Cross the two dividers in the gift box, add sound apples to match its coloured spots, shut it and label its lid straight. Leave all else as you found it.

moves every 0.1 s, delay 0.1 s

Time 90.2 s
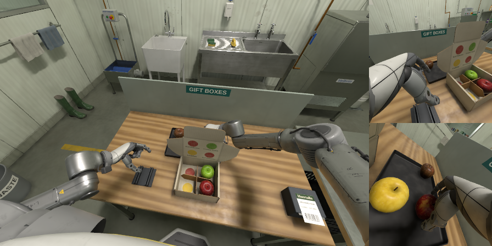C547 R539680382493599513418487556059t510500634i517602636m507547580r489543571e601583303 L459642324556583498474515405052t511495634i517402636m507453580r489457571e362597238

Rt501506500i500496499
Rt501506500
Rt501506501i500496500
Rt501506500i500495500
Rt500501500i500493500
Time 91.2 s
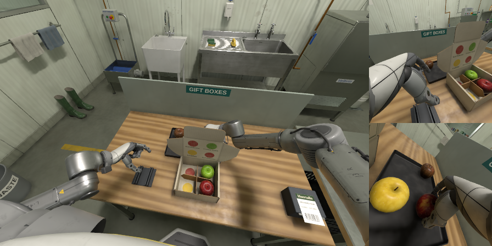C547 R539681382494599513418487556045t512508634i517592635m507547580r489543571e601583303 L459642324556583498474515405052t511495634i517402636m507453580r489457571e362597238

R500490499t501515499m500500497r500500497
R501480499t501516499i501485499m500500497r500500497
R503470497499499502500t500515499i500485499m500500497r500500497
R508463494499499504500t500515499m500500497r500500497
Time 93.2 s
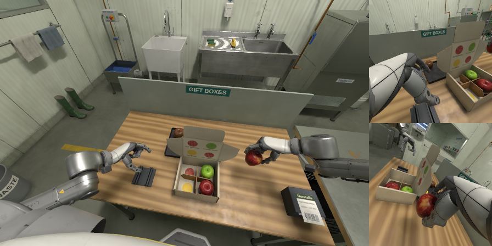C547 R584643327470595503420473553044t512510634i517591635m507548568r489547560e653549255 L458642325556583498474515405052t511495634i517402636m507453580r489457571e362597238

R459499466500504498500t499515499
R450503479501505497500t499515499
R445507492501505496500t499515499
R444508501501506495500t499515499
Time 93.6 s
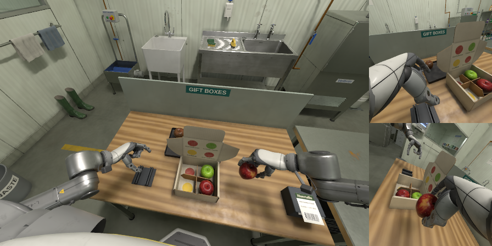C547 R566644312474596506423476558044t512510634i517591635m507548568r489547560e655559249 L458642325556583498474515405052t511495634i517402636m507453580r489457571e362597239

R445509509501506495500t499515499
R445510512502507495500t499515499e475541541
R446510515502507495500t499515499e468539545
R447511517502507494500t499515499e462538546
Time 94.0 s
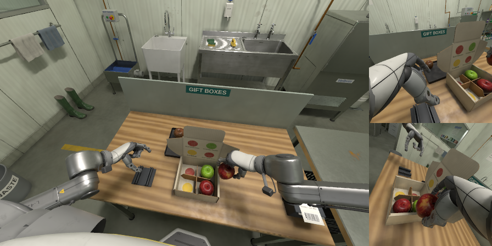C547 R544648316482598509426481565044t512510634i517591635m507548568r489547560e645575265 L458642325556583498474515405052t511495634i517402636m507453580r489457571e362597239

R448511519502506494500t499515499e457535545
R449511519503506495500t499515499e452532543
R451511519503506495500t499515499e451527540
R456510518502506495500t499515499e452523534
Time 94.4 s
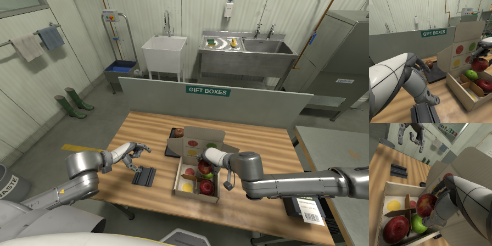C547 R523653324491599512431485571044t512510634i517591635m507548568r489547560e626588282 L459642325556583498474515405052t511495634i517402636m507453580r489457571e362597238

R466507514502505496500t500515499e461516525
R476505509t500515499i500485499
R488502504501501499500t500515499
R497500501t500515499
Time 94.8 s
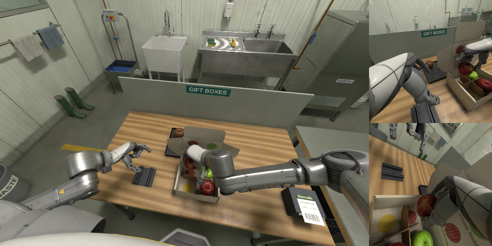C547 R511656329496599514435487575044t512510634i517591635m507548568r489547560e616593289 L459642324556583498474515405052t511495634i517402636m507453580r489457571e363597238

Rt500515499
Rt500515499
R500500499t500515499
R499509501501501500500t500515499
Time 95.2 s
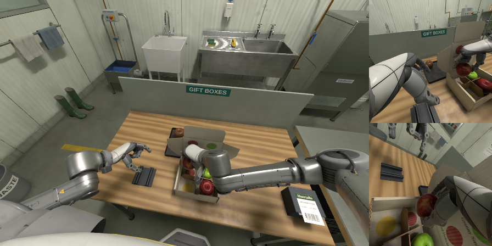C547 R510657330497599514435487575044t512510634i517591635m507548568r489547560e614594290 L459642325556583498474515405052t511495634i517402636m507453580r489457571e362597238

R499519503t500515499
R500527503t500515499
R501530502t499515499e493516493
R501530501t499515499
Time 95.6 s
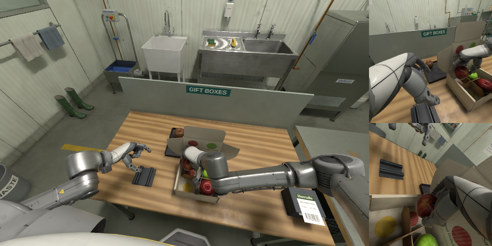C547 R509666332497599515435487575044t512510634i516591635m507548568r489547560e611600287 L459642325556583498474515405052t511495634i517402636m507453580r489457571e362597238

R501527500t499515499
R501522498t499515499
R501516498t499515499
R500513498t499515499
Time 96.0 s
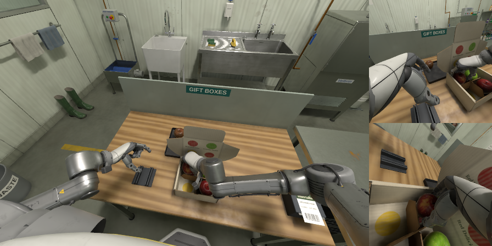C547 R509677332497599515436487575044t512510634i516591635m507548568r489547560e609606283 L459642325556583498474515405052t511495634i517402636m507453580r489457571e362597238

R500511499t499515499
R500506499t499515499
Rt499515499
R501499499t499515499
